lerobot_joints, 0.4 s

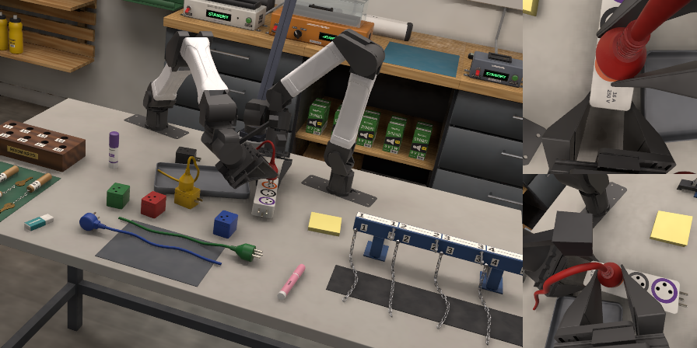R joints 53 45 71 59 45 97, 227 169 79, -52 48 -70, 67 74 0, 35. L joints 84 -6 144 48 114 -74, 186 146 17, 39 14 -91, 35 -93 1, 52. Camera 1614 781 819, -81 -37 -45, -47 87 13
{"right_j1.pos": 52.7, "right_j2.pos": 44.9, "right_j3.pos": 70.5, "right_j4.pos": 59.3, "right_j5.pos": 45.0, "right_j6.pos": 97.2, "right_grip.pos": 46, "left_j1.pos": 83.6, "left_j2.pos": -5.9, "left_j3.pos": 143.6, "left_j4.pos": 48.5, "left_j5.pos": 114.0, "left_j6.pos": -74.2, "left_grip.pos": 70}

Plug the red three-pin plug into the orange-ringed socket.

{"right_j1.pos": 52.7, "right_j2.pos": 44.9, "right_j3.pos": 70.9, "right_j4.pos": 58.5, "right_j5.pos": 45.0, "right_j6.pos": 97.4, "right_grip.pos": 33, "left_j1.pos": 83.6, "left_j2.pos": -5.9, "left_j3.pos": 143.6, "left_j4.pos": 48.5, "left_j5.pos": 114.0, "left_j6.pos": -74.2, "left_grip.pos": 56}
